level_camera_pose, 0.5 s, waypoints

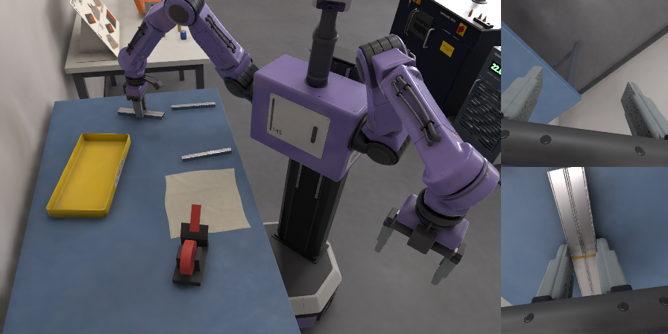R -369 825 1172, -1 100 0, -11 0 -99, 30. L 313 562 378, 0 100 0, 79 0 -61, 94. Base. Camera 844, 4 68 73, 100 -5 0
R408706543499600500489500401030 L578640345500600500579500439094 B500500500

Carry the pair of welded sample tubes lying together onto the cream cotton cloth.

R409693527499600500490500400000
